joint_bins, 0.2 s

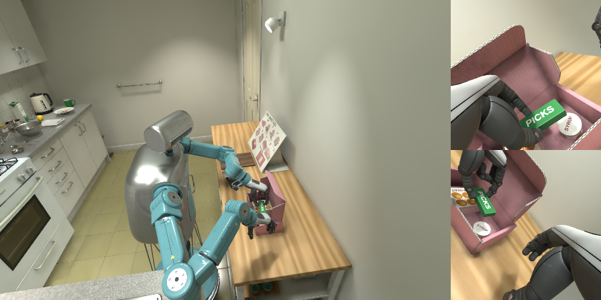R joints 54 79 -34 133 70 -73 36, 440 -303 130, 0 0 -100, 97 25 0, 66, tips 15 6 124, 21 87 126, 4 87 125. L joints 80 2 -74 101 29 -90 81, 497 -118 107, 11 -22 -97, -98 15 -14, 15, tips 16 -25 124, 15 -65 126, 7 -45 63. Torso joints 259. Base. Camera 268 -893 911, 7 85 -52, 99 -13 -6

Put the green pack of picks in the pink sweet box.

128 128 128 128 128 129 128 175 128 128 128 128 128 128 128 128 128 128 128 128 127 128 128 128 0 127 132 129 127 125 128 128 128 128 128 128 128 128
